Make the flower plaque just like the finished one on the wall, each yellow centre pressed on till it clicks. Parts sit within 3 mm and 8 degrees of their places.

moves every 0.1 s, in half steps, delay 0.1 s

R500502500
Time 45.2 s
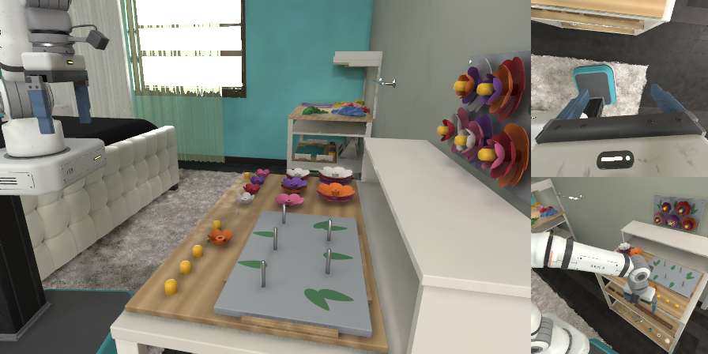C519 R408529402500600500499500400110e351428461

B502500499
B509500497
B517500494
B525500489
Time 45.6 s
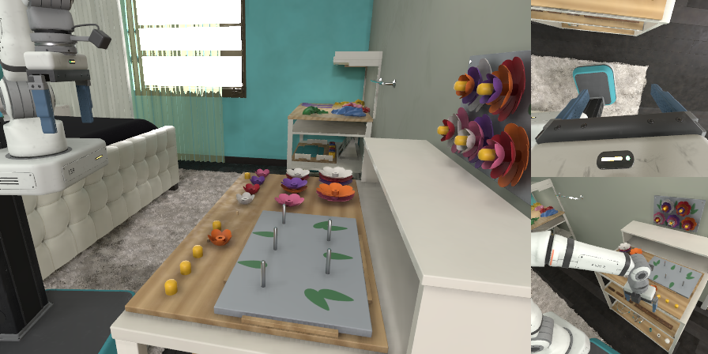C519 R410528402500600500499500400110e353428461

B533499483
B540499480
B545499479
B548499476
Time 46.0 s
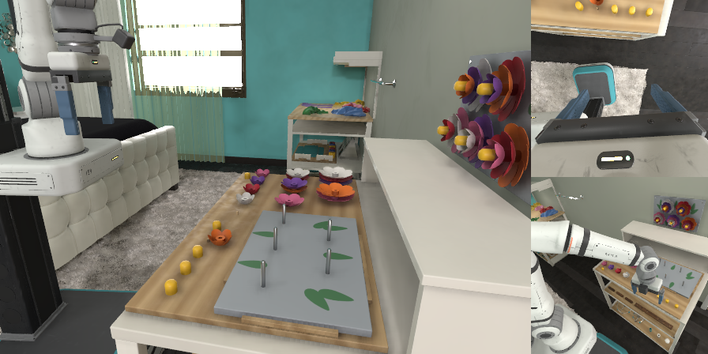C519 R423528399500600500496500400110e365428460

B550498474
R499504498 B551498474
B550498474
R495500503 B546497474
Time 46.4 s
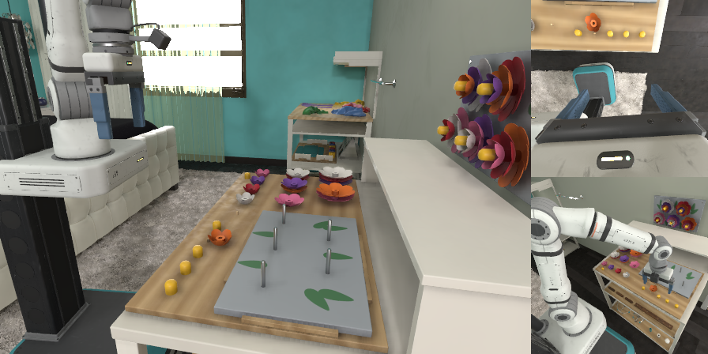C519 R440529393500600500492500400110e385428457

B541497476
B537501489
R397452513 B528501491
B518501494
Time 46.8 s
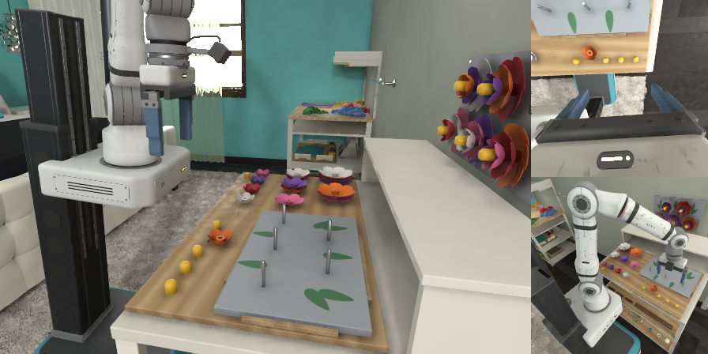C519 R461532386496600500486499401110e394425460

B509500498
R505496481
hold
hold
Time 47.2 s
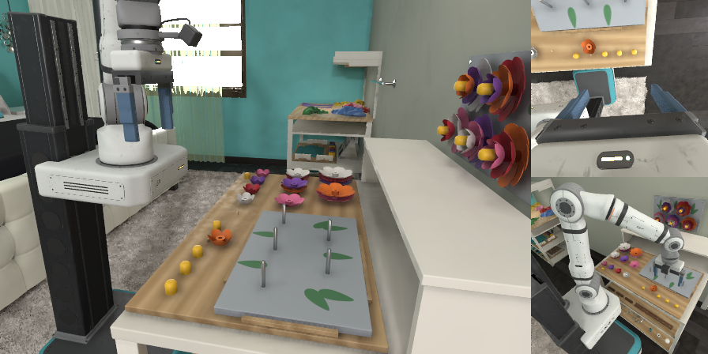C519 R455529386499600499484499401110e396424463

hold
R498502492
hold
hold
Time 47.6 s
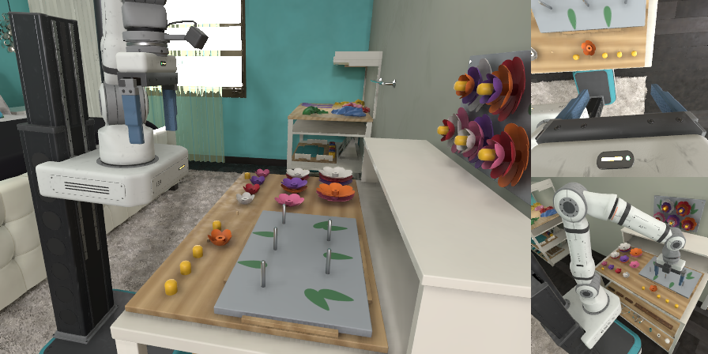C519 R455529386499600499484499401110e398425461

hold
hold
hold
R511500519500498500460 B500500500
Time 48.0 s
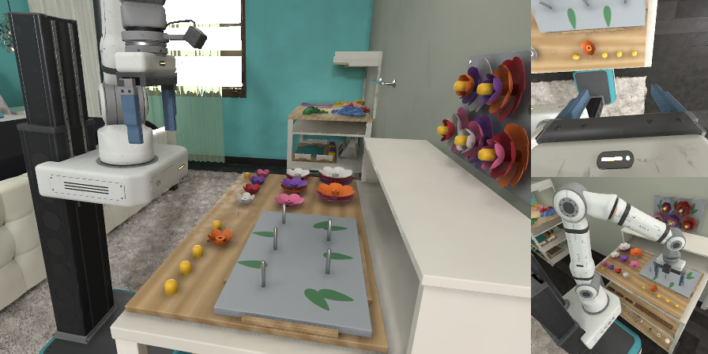C519 R454529386499600499484499401110e398425461

R533502537500498500460
R550500552500500500460
R563498561502502499460
R570498570501500497460
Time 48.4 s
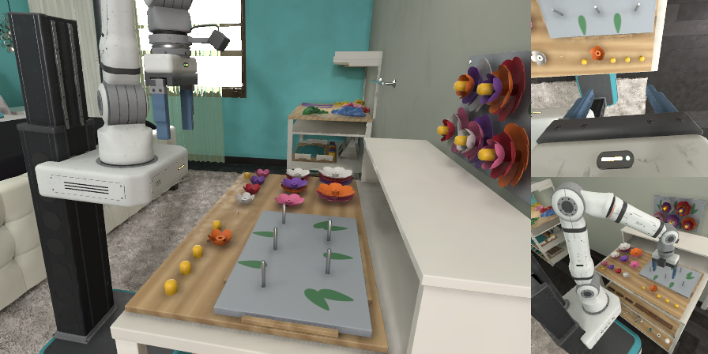C519 R464529395499600498485498401088e398424464

R574496573501500497460
R574494573502500499460
R574488568503500498463
R573488571
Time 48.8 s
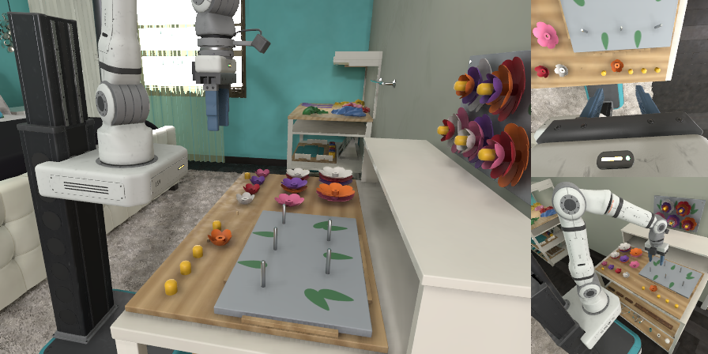C519 R480529411499600498485498401052e399424467

R571490575501502497500
R572492578
R571492579
R569492580503500498500
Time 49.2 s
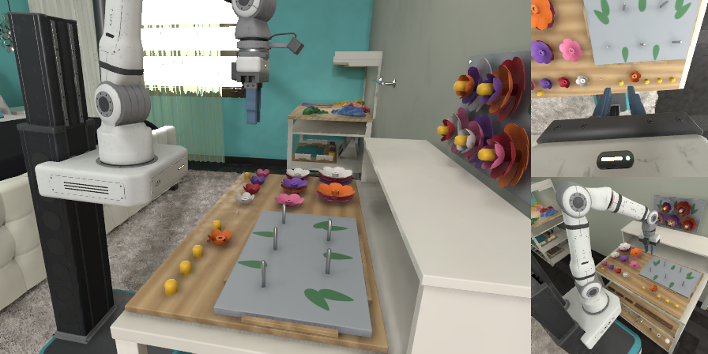C519 R497529427499600498484498401028e404425467

R565494581
R563496582503500501500
R559496584
R555498584501502502500
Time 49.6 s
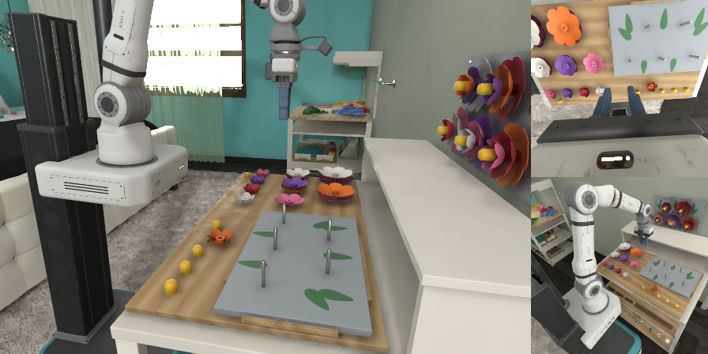C519 R514529444499600499484499401028e414427468

R551500581
R548506581502500503500
R544512581501500506500
R538530578501502506500
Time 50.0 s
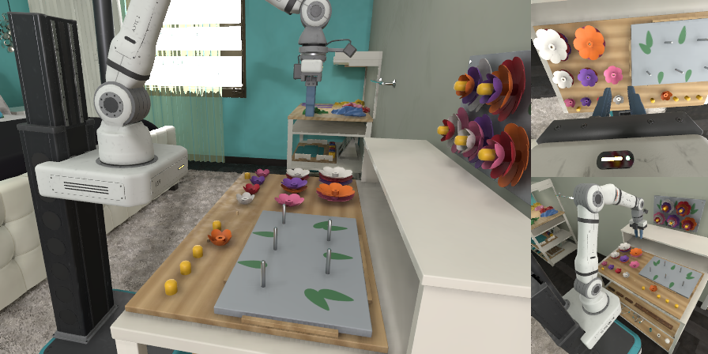C519 R532530460499600499483499401028e427431471

R526552570501502506500
R513578559501500509500
R500600548
R487616537
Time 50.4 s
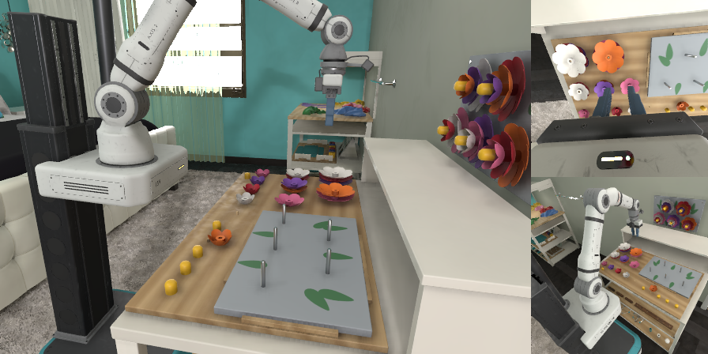C519 R546540474499600499482499402028e442438475

R473626525500500512500
R462634517
R453640511
R441642506499500514500
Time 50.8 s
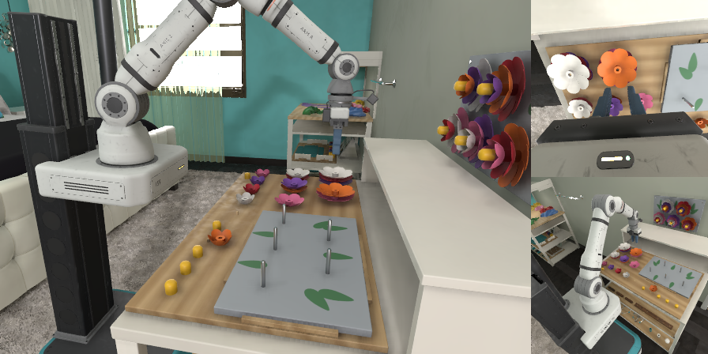C519 R553562480499600499483499402028e456448478

R436638502
R433622499
R428598500
R426568499
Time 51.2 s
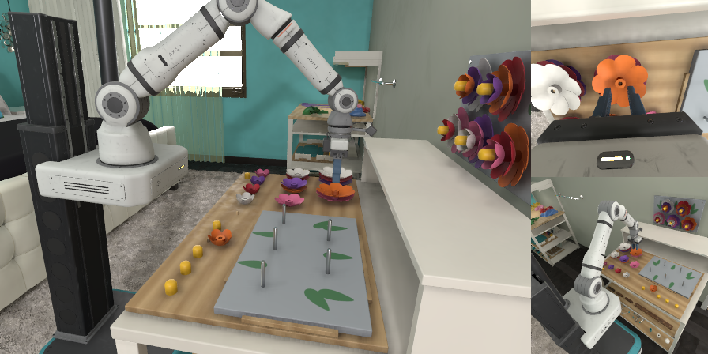C519 R554582481500600499483499402028e466458479

hold
R425536497
hold
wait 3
R423536498
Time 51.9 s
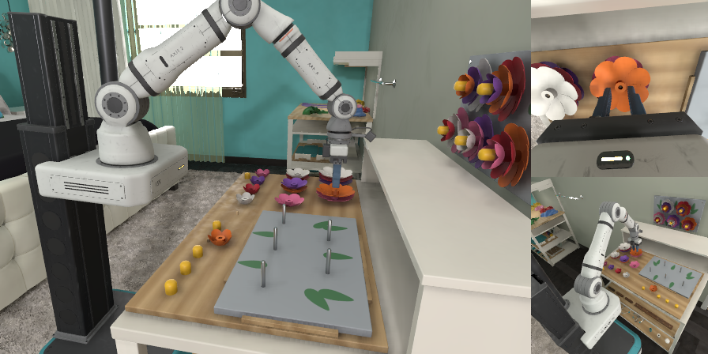C519 R554584481500600499483499402028e467460479

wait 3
R425548497499502519500
R424558495
R424564495
R420562497
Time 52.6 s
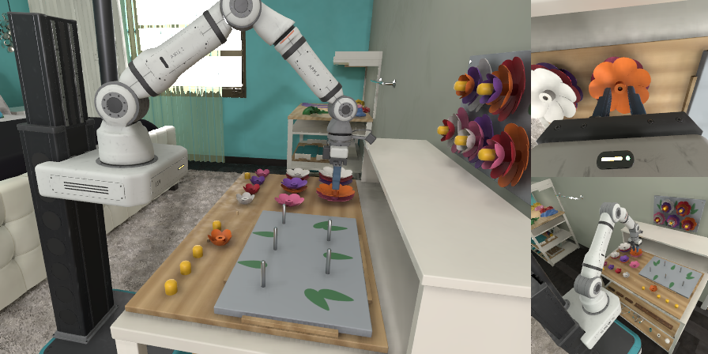C519 R554587480499600500482500402028e469461479

R421554499
hold
hold
R420538497498500517484
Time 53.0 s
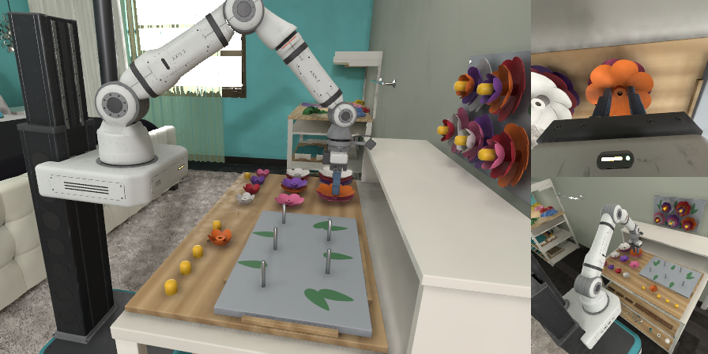C519 R554590480500600500482500402028e470463478

hold
hold
hold
hold
hold
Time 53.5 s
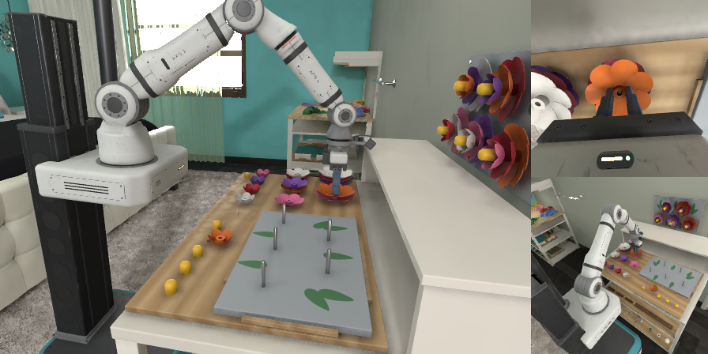C519 R554590480500600499482499402020e470463478

hold
R421538499499500519490
hold
hold
hold
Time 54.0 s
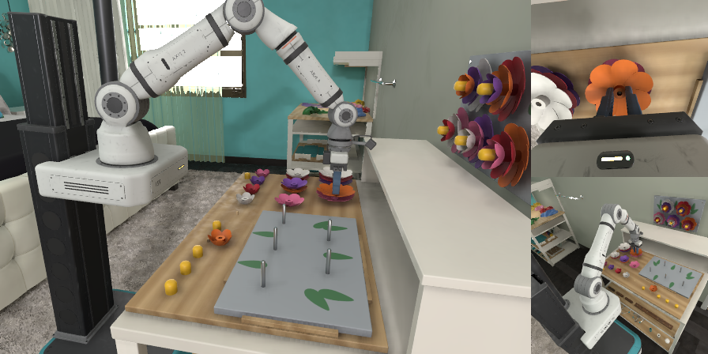C519 R554590480500600500482500402020e470463478

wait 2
R421516499
R422492496500500516500
R419464491
R416454479
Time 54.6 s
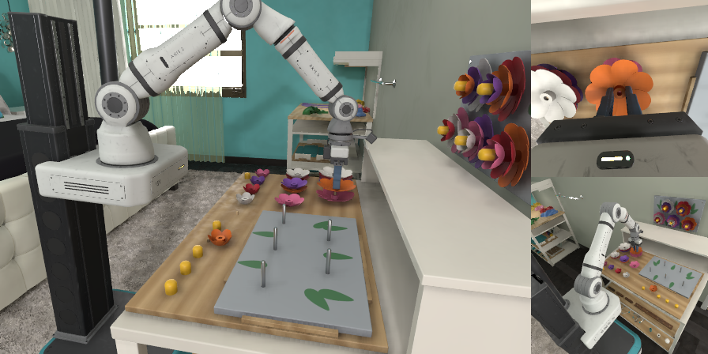C519 R554584480500600500482500402020e468461478

R405472451500502516500
R392502424499506514500
R387520408501508513500
R389524407
